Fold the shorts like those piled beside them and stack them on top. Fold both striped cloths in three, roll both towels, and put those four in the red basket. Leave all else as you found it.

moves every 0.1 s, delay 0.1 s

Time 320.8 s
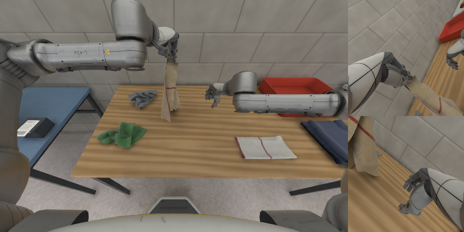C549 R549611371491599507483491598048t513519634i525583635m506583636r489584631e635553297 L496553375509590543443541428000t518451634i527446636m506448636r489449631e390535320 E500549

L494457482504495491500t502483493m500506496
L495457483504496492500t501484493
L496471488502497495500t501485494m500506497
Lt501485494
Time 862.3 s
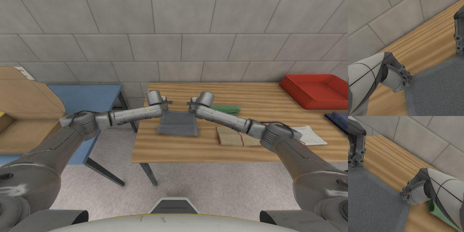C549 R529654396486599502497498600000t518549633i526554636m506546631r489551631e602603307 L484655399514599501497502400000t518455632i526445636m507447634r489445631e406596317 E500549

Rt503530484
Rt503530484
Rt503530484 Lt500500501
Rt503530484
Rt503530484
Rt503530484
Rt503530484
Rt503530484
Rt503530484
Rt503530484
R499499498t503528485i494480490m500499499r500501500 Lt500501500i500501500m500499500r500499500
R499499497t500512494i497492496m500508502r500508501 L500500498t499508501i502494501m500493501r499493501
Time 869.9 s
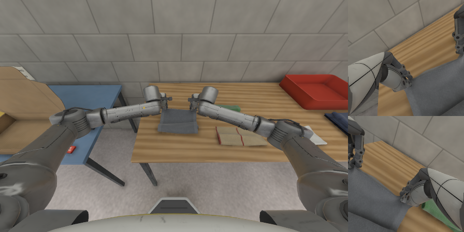C549 R530641390486599502498498600000t517540635i526555636m507556635r489551632e607598307 L483641392514599502497502400000t517460635i527445636m508446635r489448632e400592316 E500549

R500466494t505540480 L500466490t505463482e494482505
R500466494t505540480 L500465490t505463482e494481505
R500465495t505540480 L500466491500500500500t505463482e496482505
R500466497t505540480 L500465495t505463482e497483505
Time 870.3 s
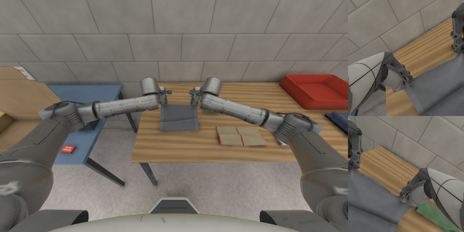C549 R530627388486599503498496600000t517540635i526555636m507556635r489551632e610591309 L483627389514599503497504400000t517460635i527445636m508446635r489448632e397585318 E500549

R500464501501500500500t505540480 L499464500500500500500t505463482e500480507
R500463503t505540480 L500463503t505463482e502479508
R500463504t505540480 L500463504501500500500t505463482e503479508
R499463504t505540480 L500463503t505463482e502479507
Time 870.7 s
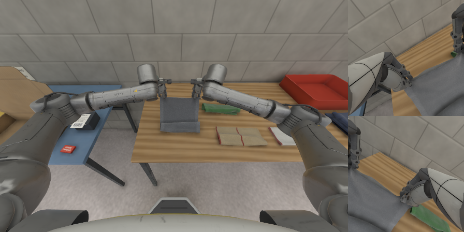C549 R530612389486599504498496600000t517540635i526555636m507556635r489551632e611584312 L483612389514599503497504400000t517460635i527445636m508445635r489448632e396577320 E500549

R499463503t505540480 L500462503t505463482
R500462503501500500500t505540480 L500463503t505463482
R500462504t505540480 L499464504t505463482
R500464507t505540480 L499464507501500500500t505463482
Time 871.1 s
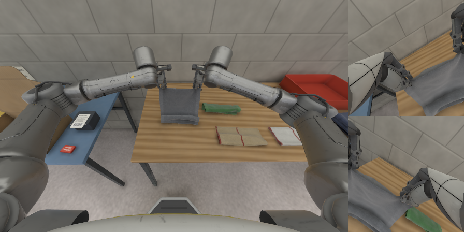C549 R530597391486599505498495600000t517540635i526555636m507556635r489551632e610575316 L484597391514599504497505400000t517460635i527445636m508445635r489448632e397568323 E500549

R500466511501500500500t505540480 L500465511502500500500t505463482
R500467514502500500500t505540480 L500467514502500500500t505463482
R500467515t505540480 L500467515502500500500t505463482e510479507
R500467514502500500500t505540480 L500467515502500500500t505463482
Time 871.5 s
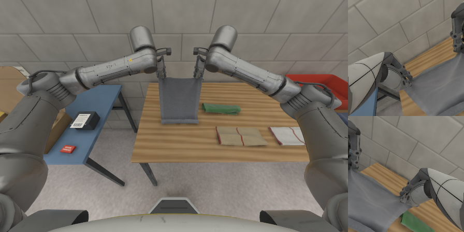C549 R530583396486599506498493600000t517540635i526555636m507556635r489551632e608567319 L483584396514599506497507400000t517460635i527445636m508445635r489448632e399560325 E500549

R500468513502500500500t505540480 L500468514502499500500t505463482
R500477509502500500500t505540480 L500478509t505463482
Rt505540480 L500489503501500500500t505463482
Rt505540480 Lt505463482
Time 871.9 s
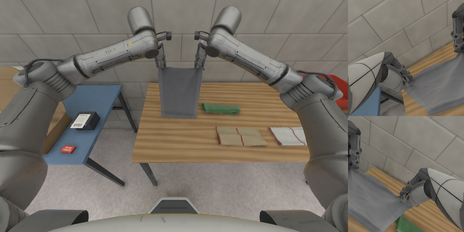C549 R530573401486599508498492600000t517540635i526555636m507556635r489551632e605560322 L483574401514599508498508400000t517460635i527445636m508445635r489448632e402553327 E500549

Rt505540480 Lt505463482
Rt505540480 Lt505463482
Rt505540480 Lt505463482
Rt505540480 Lt505463482
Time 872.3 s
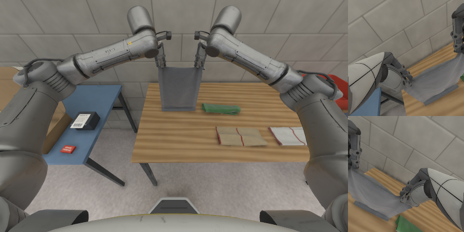C549 R530573401486599508498491600000t517540635i526555636m507556635r489551632e605560322 L483573401514599508498509400000t517460635i527445636m508445635r489448632e402553327 E500549

Rt505540480 Lt505463482
Rt505540480 Lt505463482
Rt505540480 Lt505463482
Rt505540480 Lt505463482
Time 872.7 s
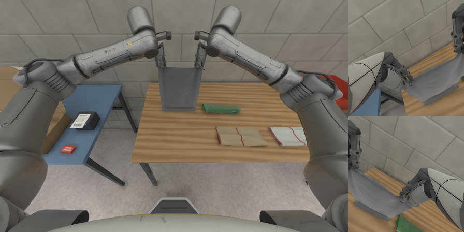C549 R530573401486599508498491600000t517540635i526555636m507556635r489551632e605560322 L483573401514599508498509400000t517460635i527445636m508445635r489448632e402553327 E500549

Rt505540480 Lt505463482
Rt505540480 Lt505463482
Rt505540480 Lt505463482
Rt505540480 Lt505463482
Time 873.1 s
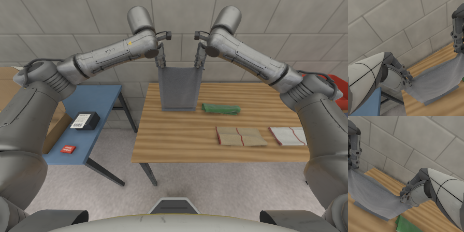C549 R530573401486599508498491600000t517540635i526555636m507556635r489551632e605560322 L483573401514599508498509400000t517460635i527445636m508445635r489448632e402553327 E500549

Rt505540480 Lt505463482
Rt505540480 Lt505463482
Rt505540480 Lt505463482
Rt505540480 Lt505463482
